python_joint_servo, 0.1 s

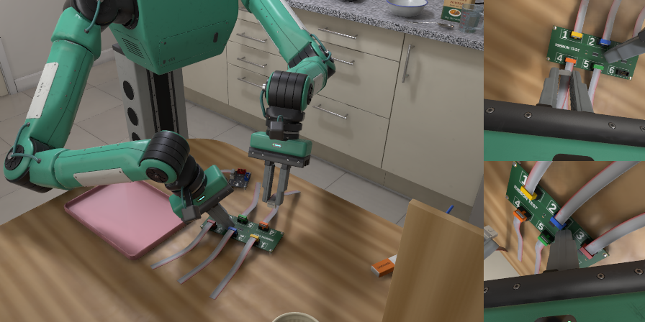R joints 31 43 -22 100 -109 87 51, 608 -293 869, 21 46 -86, -33 -80 -50, 0. L joints 64 -11 -57 63 -131 84 -7, 661 -216 923, 19 -36 -91, -91 -40 -3, 16. Torso joints 616. Camera 1171 -743 1502, -62 55 -56, 67 74 -2
right.servo_j([0.537, 0.758, -0.391, 1.744, -1.894, 1.513, 0.883])
right.gripper.move(0.000)
left.servo_j([1.115, -0.188, -0.993, 1.102, -2.280, 1.460, -0.125])
left.gripper.move(0.016)
torso.move(0.616)

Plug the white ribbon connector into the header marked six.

right.servo_j([0.531, 0.751, -0.405, 1.728, -1.907, 1.510, 0.877])
left.servo_j([1.080, -0.192, -1.007, 1.196, -2.284, 1.458, -0.071])
left.gripper.move(0.000)
torso.move(0.615)
